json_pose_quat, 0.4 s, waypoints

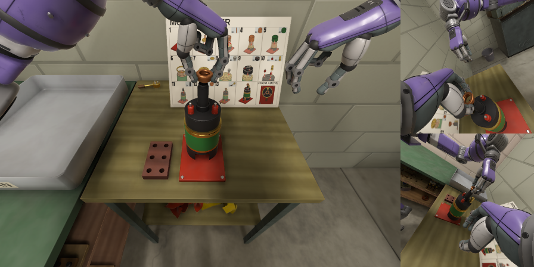R 472 -216 234, 0 0 -100, 26 97 0, 31, tips 15 24 125, 24 70 126, 6 70 125, -10 40 66. L 488 -6 248, 1 0 -100, -26 97 0, 20, tips 15 -30 123, 24 -67 125, 6 -64 125, -10 -43 56. Base. Head 0 48. Camera 187 0 411, 67 0 -74, 0 -100 0
{"right": {"position": [0.472, -0.216, 0.234], "rotation": [0.001, 0.131, 0.991, 0.001], "gripper": 0.031, "thumb": [0.015, 0.024, 0.125], "index": [0.024, 0.070, 0.126], "middle": [0.006, 0.070, 0.125], "ring": [-0.010, 0.040, 0.066]}, "left": {"position": [0.488, -0.006, 0.248], "rotation": [0.003, -0.129, 0.992, 0.001], "gripper": 0.020, "thumb": [0.015, -0.030, 0.123], "index": [0.024, -0.067, 0.125], "middle": [0.006, -0.064, 0.125], "ring": [-0.010, -0.043, 0.056]}, "base": [0.000, 0.000, 0.000], "head": [-0.001, 0.838]}

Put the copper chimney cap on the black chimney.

{"right": {"middle": [0.006, 0.069, 0.126], "ring": [-0.010, 0.041, 0.066]}, "left": {"position": [0.488, -0.004, 0.248], "rotation": [0.008, -0.129, 0.992, -0.015], "gripper": 0.006, "thumb": [0.015, -0.043, 0.120], "index": [0.023, -0.059, 0.123], "middle": [0.006, -0.058, 0.123]}}
